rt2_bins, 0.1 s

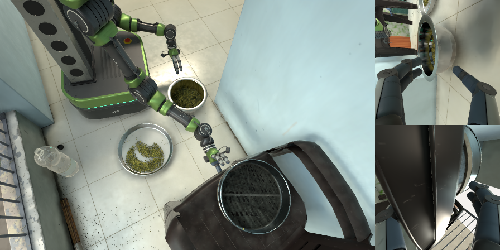R 470 -784 368, 12 -83 54, -8 54 84, 120, tips 0 -69 145, 12 68 146, -12 68 147. L 426 -48 131, 7 -88 -47, -5 46 -88, 60, tips 0 39 146, 12 -38 147, -12 -38 146. Camera 230 -930 1290, 13 39 -91, 97 -23 4

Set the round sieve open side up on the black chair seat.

0 128 128 128 128 128 128 12 128 128 128 128 128 128 128 128 128 128 128 128 128 128 128 134 128 128 128 128 128 128 128 128 128
